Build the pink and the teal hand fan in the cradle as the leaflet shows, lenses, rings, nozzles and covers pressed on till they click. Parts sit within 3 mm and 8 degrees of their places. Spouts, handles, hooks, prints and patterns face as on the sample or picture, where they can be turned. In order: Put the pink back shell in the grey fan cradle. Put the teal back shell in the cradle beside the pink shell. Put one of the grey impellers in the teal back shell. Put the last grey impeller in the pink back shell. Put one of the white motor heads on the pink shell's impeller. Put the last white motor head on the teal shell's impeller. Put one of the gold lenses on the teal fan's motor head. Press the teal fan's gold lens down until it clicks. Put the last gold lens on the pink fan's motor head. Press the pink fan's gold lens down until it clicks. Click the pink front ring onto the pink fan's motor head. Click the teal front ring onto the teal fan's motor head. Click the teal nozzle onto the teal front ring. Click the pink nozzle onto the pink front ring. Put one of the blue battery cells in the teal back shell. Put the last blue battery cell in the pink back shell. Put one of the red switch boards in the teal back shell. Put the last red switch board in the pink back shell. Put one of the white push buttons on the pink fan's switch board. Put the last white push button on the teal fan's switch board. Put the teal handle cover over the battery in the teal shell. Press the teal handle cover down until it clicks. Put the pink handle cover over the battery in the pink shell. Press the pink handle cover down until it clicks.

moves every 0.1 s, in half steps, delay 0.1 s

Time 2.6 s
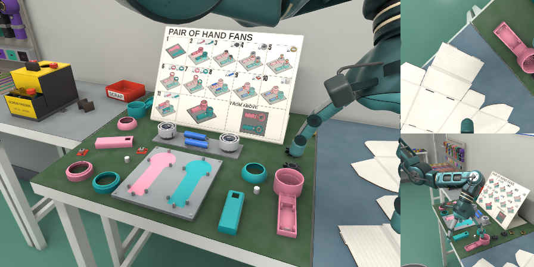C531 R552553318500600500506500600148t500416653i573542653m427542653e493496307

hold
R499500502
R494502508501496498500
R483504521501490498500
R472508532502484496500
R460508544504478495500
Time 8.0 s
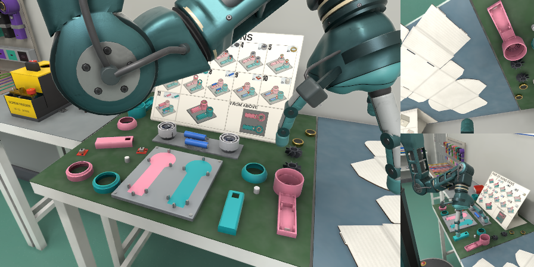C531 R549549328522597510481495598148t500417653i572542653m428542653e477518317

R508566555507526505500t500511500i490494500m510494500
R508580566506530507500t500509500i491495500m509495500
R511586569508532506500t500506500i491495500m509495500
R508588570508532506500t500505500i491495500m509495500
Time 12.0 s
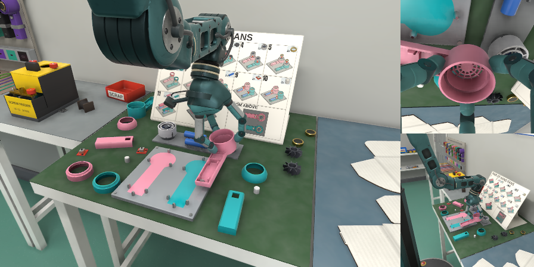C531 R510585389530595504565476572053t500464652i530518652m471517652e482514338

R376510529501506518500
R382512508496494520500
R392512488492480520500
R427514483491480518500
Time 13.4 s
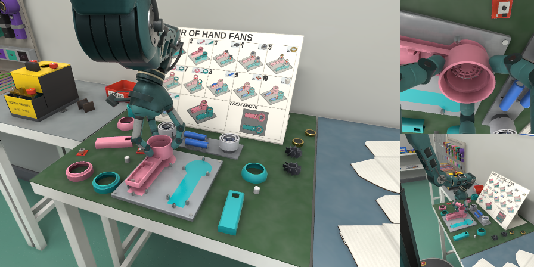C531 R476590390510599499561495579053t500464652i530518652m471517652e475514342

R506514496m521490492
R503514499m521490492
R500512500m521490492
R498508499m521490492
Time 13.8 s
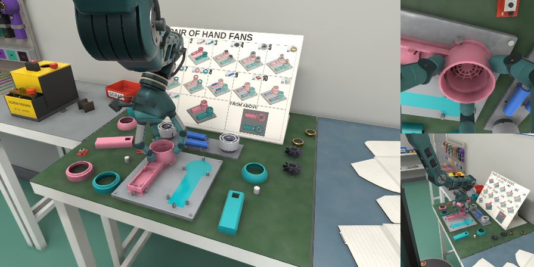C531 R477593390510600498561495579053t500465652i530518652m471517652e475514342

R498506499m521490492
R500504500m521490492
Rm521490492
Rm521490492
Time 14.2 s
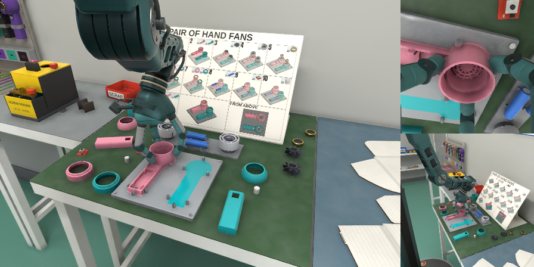C531 R476595390510600499561495579053t500465652i530518652m471517652e475513343

Rm522490491
Rm522490491
Rt500509497i487493496m512494496
Rt500501500i499499500m501499500
Rt500499500i501500500m499500500
Rt500499500i501501500m499501500
R500500500t500498500i501501500m499501500
Rt500498500i502501500m498501500
Rt500494500i505503500m494504500
Rt500495500
Rt500497500
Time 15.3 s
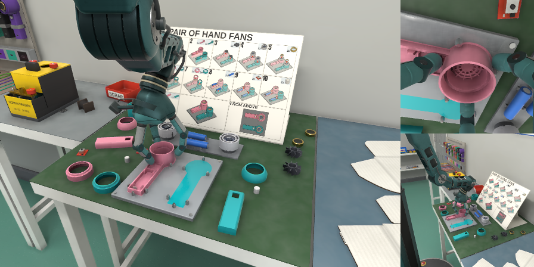C531 R476594390510600498561495579065t500459652i535520653m466520652e475513343

R500496500t500498500i502501500m497502500
R500484500503500499500t500495500i505503500m495503500
R500474500505500498500
R497468501509502493500
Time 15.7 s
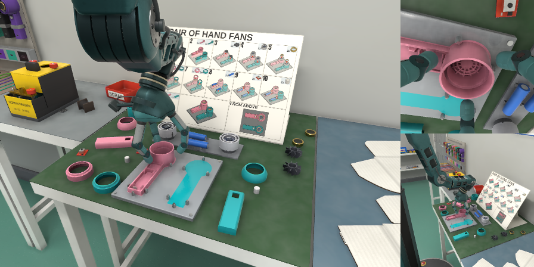C531 R476592390510599500561494579075t500454652i539523653m461523652e475514342

R493470508512504492500
R479478530510514502500
R465488559508524512500
R451496588516534513500
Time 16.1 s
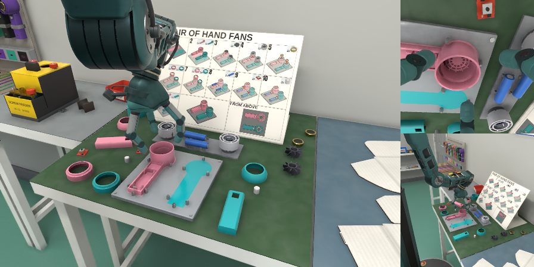C531 R473586394511599506567487573079t500452652i542524653m458524652e474515338

R442500604526540511500
R443500608528540511500
R450500601525534512500
R464500576517524511500
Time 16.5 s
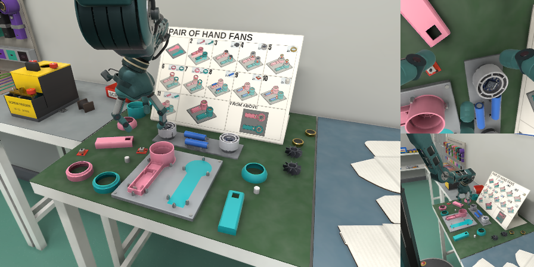C531 R461586417507598520586484549079t500452652i542524652m458524652e473511348

R478500549510514508500
R492500525
R499500508502502501500
hold
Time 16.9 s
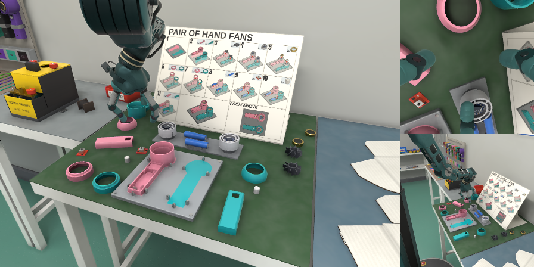C531 R457586427505597525591485539079t500452652i542524653m458524652e472508356

hold
hold
hold
Re500510496
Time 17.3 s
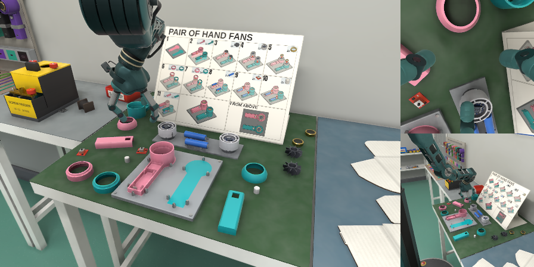C531 R457586426505597526591485539079t500452652i542524652m458524652e472508356

Re500518494
Re501524492
Re501526492
Re499532491
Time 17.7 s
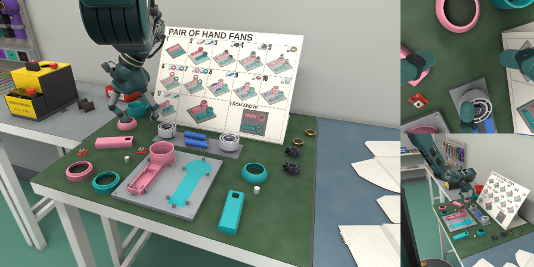C531 R457586427505596526591485539079t500452652i542524652m458524652e472511355

R500498500e500534494
Re500538494
Re500540496
Re500542496
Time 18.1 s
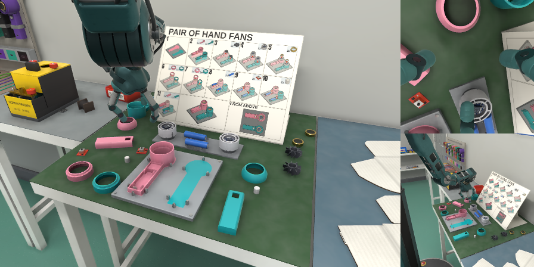C531 R457586426505596526591485539079t500452652i542524653m458524652e472519353

Re499542497
Re500542500
Re499540502
Re499540502
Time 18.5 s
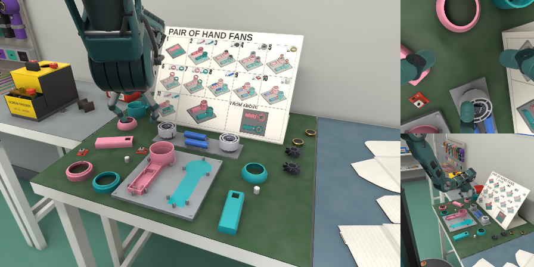C531 R457586426505596526591485539079t500452652i542524652m458524652e472528352

Re500538504
Re500538504
Re500538506
Re500538506
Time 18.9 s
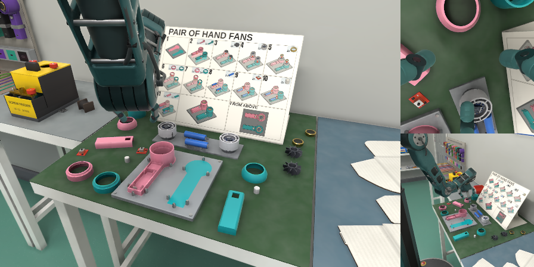C531 R457586426505596526591485539079t500452652i542524653m458524652e472537353

Re499532508
Re500526506
R500502500e500520506
Re500518504
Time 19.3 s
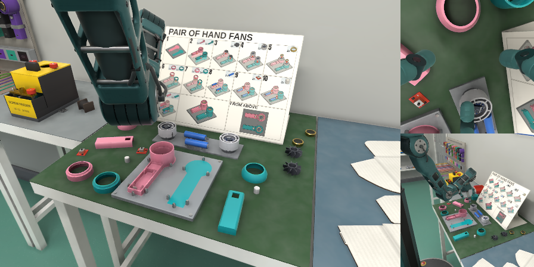C531 R457586426505596526591485539079t500452652i542524653m458524652e472544354

hold
Re499508502
hold
hold
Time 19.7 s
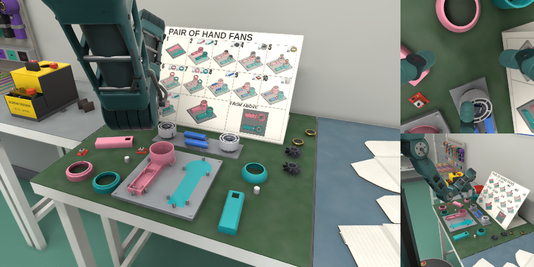C531 R457586426505596526591485539079t500452652i542524652m458524652e472547355

hold
hold
R500502500506500502500
R499502502509500504500
R496500509506502502500
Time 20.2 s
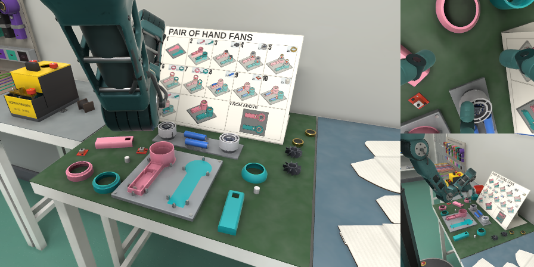C531 R457586427504596527591485539079t500452652i542524653m458524652e472548354

R493500521500504500500
R487500536496506500500
R482502553493506501500
R474500578494506504500
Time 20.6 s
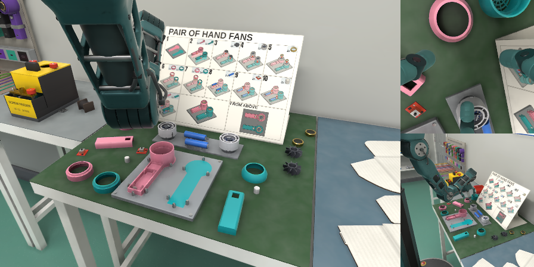C531 R455587431504596528592485536079t500452652i542524653m458524652e471546358

R471500596493506506500
R473500593493504506500
R477502577496502505500
R485504552499502502500
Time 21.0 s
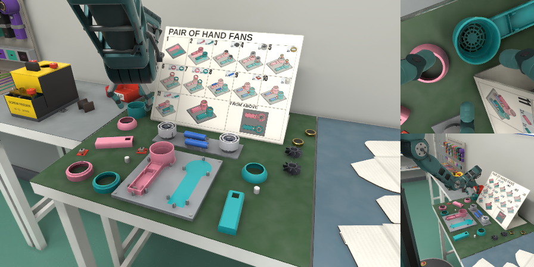C531 R450587450502598522594491533079t500452652i542524653m458524652e469531377

R491508527499502502500
R496508509
hold
hold
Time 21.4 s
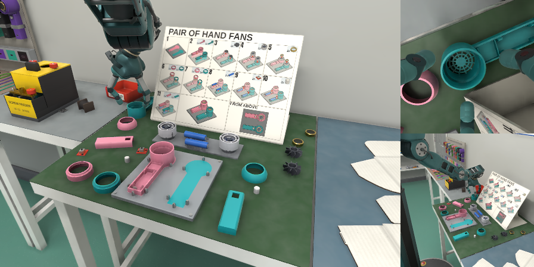C531 R447588457501598521594492532079t500452652i542524652m458524652e468520386

hold
R503514499500508500500t500504500i496498500m504498500
R502526496501516503500t500505500
R502530496500516504500t500505500i496497500m504498500
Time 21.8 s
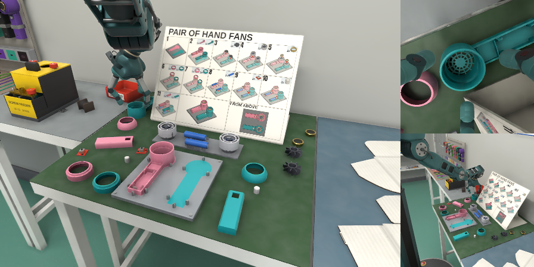C531 R447589457501598521595492531079t500452652i542524652m458524652e468521385

R501530498501514503500t500505500i496497500m504498500
R500524500t500505500i496497500m504498500
R500518500499502502500t500505500i496497500m504498500
R500510500t500505500i495497500m504497500
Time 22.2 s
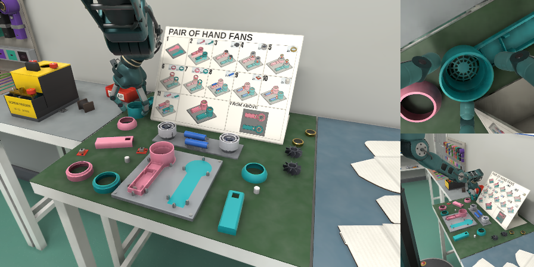C531 R448596456502598521598494520066t500459652i536521653m464521652e468523384

R500504500500500500500t500505500i495497500m504497500
Rt500500501i495497500m504497500
R501502498t500499500i500500499m504497500
Rm504497500
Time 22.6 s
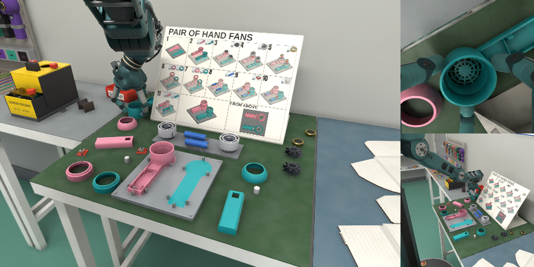C531 R447597457501598521598495520058t500463653i533519653m468519652e468521385

Rt500508498i491495498m507496498
R500500500t500515496i482490495m514492495
R500490500t500519494i476486491m520488491
R501480498503498499500
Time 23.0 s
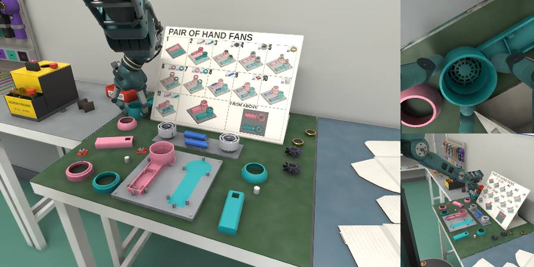C531 R448597456501598521598495520055t500464652i532519652m471517652e468521385

R507470488511488500500
R514464476520478499500i478488492
R522462463528470494500
R527462455533462492500
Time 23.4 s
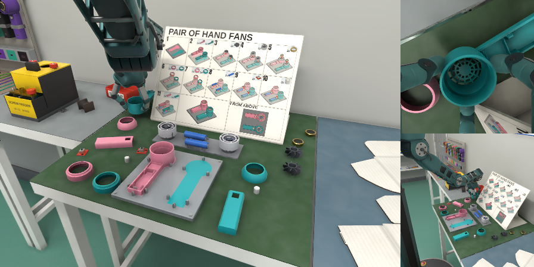C531 R449591454499596528596492528053t500465652i531518652m471517652e470531377

R530464448538454487500
R534468443541448480500
R535474441541444474500
R535482441541442469500
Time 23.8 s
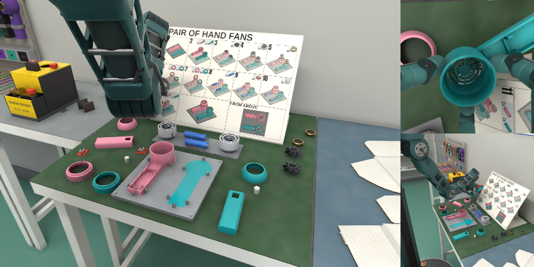C531 R455583444494584553580472553053t500465652i531518652m471517652e473546358

R535488441538442466500
R538490440536444461500
R540492441533446457500
R538492440528448453500
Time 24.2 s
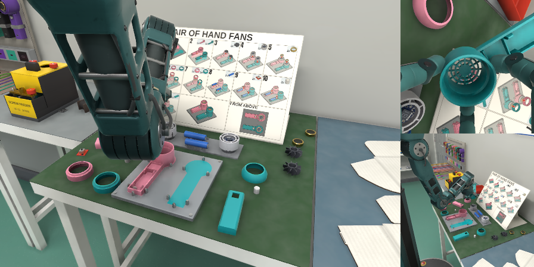C531 R463579431486568572541437567053t500465652i531518652m471517652e474553340

R538490438522448451500
R541488437519446449500
R543486438513446447500
R543484438507446447500
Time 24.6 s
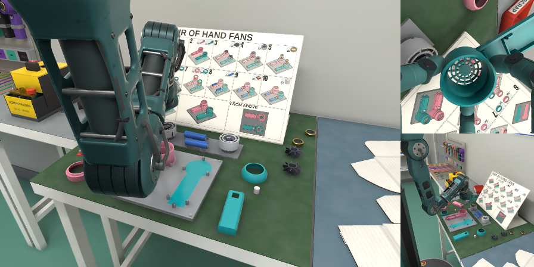C531 R470577419479561577495421561053t500465652i531518652m471517652e474556324

R542486439500444448500i478489491
R543488442495444448500i478489491
R542494446488444450500i478489491
R542498450483444452500i478489492
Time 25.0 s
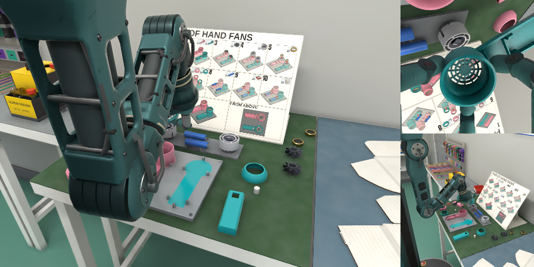C531 R481574403473569567436435541053t500464652i531518652m471517652e473557317

R541506454475444455500i478489492
R536516459467446458500i478489492
R535524462457448463500i478489492
R531532467449452466500i478489492
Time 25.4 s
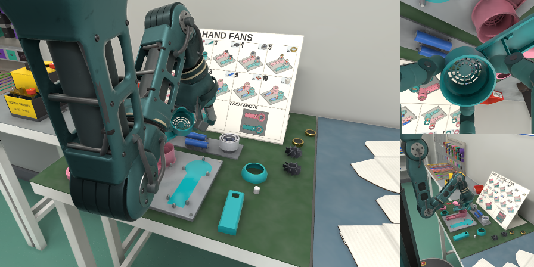C531 R489575393475585546409463519053t500464652i531518652m471517652e473557318

R527538470446458469500i478489492
R524544473443462475500i478489492
R519542480451470482500i478489492
R512534487466482488500i478489492
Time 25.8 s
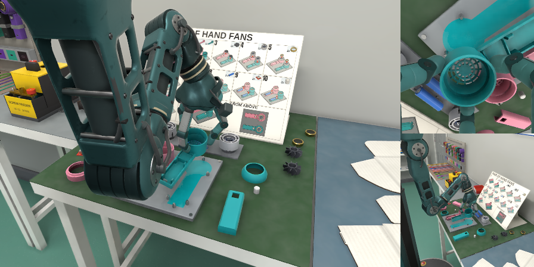C531 R497585384491600496401491491053t500464652i531518652m471517652e475556326

R507524492481490492500i478489492
Ri478490492
Ri478490492
Ri477490492
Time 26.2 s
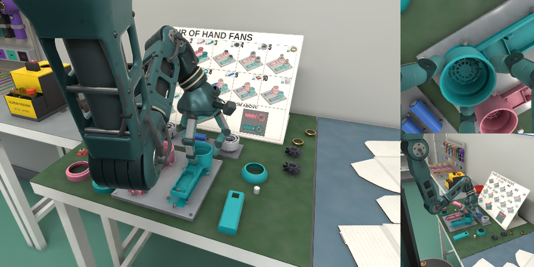C531 R499590381498598479402495483053t500465652i531518652m471517652e474556329

Ri477490492
R498504499i477490492
R496510500501502503500i477490492
R496514500i477490492
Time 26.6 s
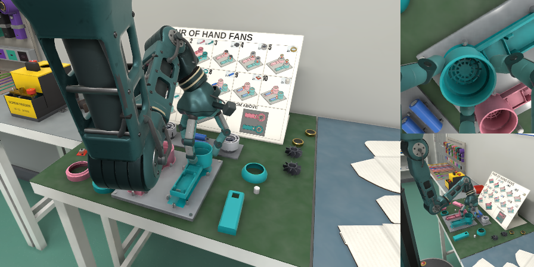C531 R499590381498598480402495483053t500465652i531518652m471517652e474556329

R500516500500502500500i477490492
R500514500i477490492
R500512500i477490492
R500510500i477490492
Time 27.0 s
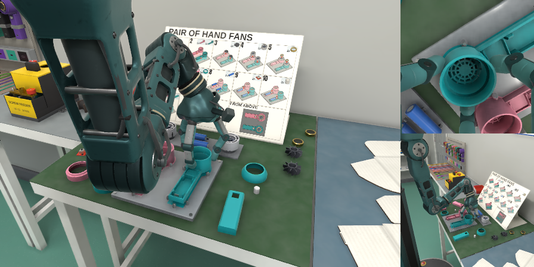C531 R499593381497598480401494484053t500465652i531518652m471517652e474556328

R500506500i477490492
R500504500i477490492m519488493
Ri477490491m519488492
Ri477490491m519488492
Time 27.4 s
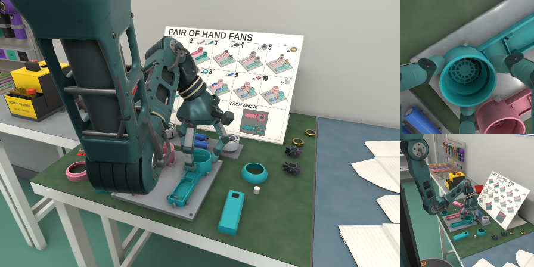C531 R499595381497598480401494484053t500464652i531518652m471517652e474556327

Ri477490491m519488492
Ri477490491m519488492
Rt500509498i488495497m510494497
R501498498t500501500i500500501m501500500
Rt500499500i501500500m499500500
Rt500498500i501501500m499501500
R500500500i501501499m499501499
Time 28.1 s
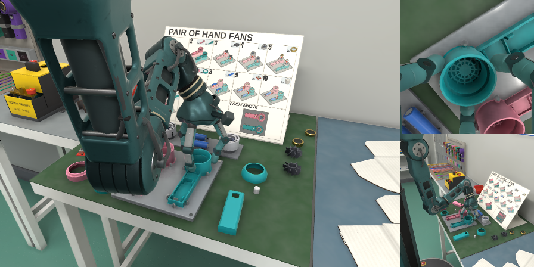C531 R499595381497598480401494484058t500463653i533519653m469518652e474556327

Rt500498500i502501500m498501500
Rt500495500i505503500m493504500
Ri504502500
Ri502501500m496503500
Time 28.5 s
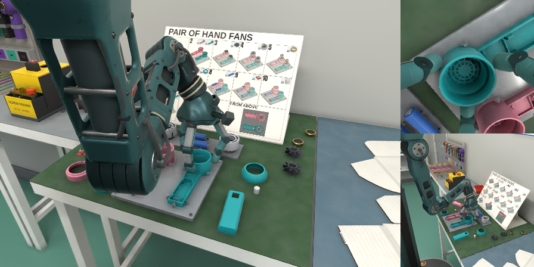C531 R499595381497598480401494484065t500459653i536521652m466520652e474556327

hold
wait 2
R500484500t500501500i499499500m501499500
R502468501t500505499i494497499m506497499
R511460500502500501500t500502500i498499500m501499500
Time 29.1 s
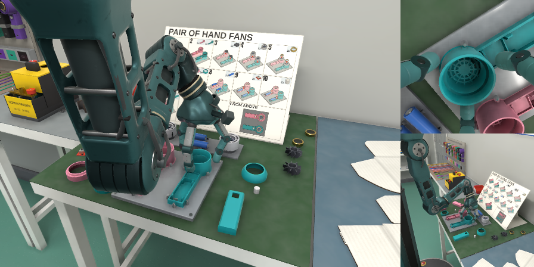C531 R499593381497598480401494484069t500457653i537522652m463521652e474556328

R527462498502498501500t500503500i496498500m504498500
R559470498506496500500t500500501i501500501m499501501
R591482499509494499500
R612492496512492498500t500499500i501501500
